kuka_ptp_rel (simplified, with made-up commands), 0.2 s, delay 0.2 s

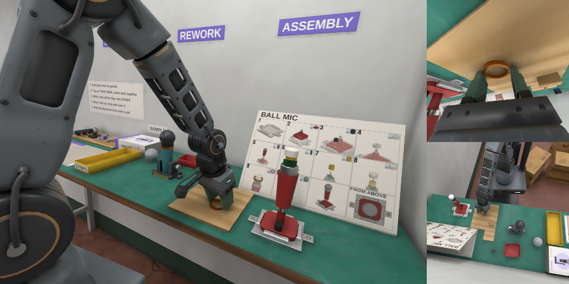R joints 25 11 130 -1 19 1, 419 -171 27, 31 -15 -94, 43 90 0, 46. Torso joints 377. Base. Camera -63 -305 319, 92 31 -25, 34 -94 7

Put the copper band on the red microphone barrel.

PTP_REL {A1 0.00, A2 -2.88, A3 -0.92, A4 0.10, A5 3.80, A6 -0.10}
GRIP(42.2)
